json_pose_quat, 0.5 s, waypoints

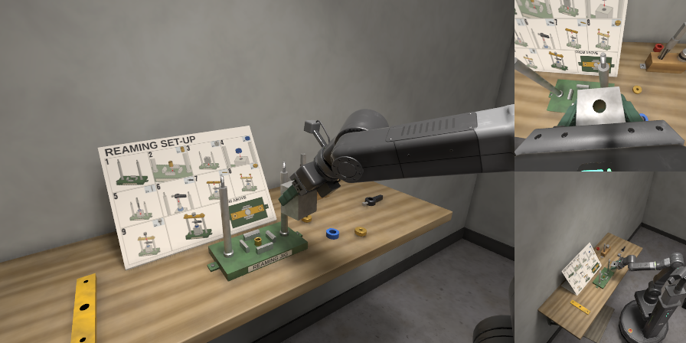R 301 356 154, 39 56 -73, 82 -57 0, 64. Base. Camera -289 275 435, 90 26 -35, 26 -96 -4
{"arm": {"position": [0.301, 0.356, 0.154], "rotation": [0.171, -0.823, -0.431, -0.329], "gripper": 0.064}, "base": [0.000, 0.000, 0.000]}

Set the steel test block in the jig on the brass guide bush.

{"arm": {"position": [0.276, 0.441, 0.116], "rotation": [0.146, -0.853, -0.369, -0.340], "gripper": 0.054}}
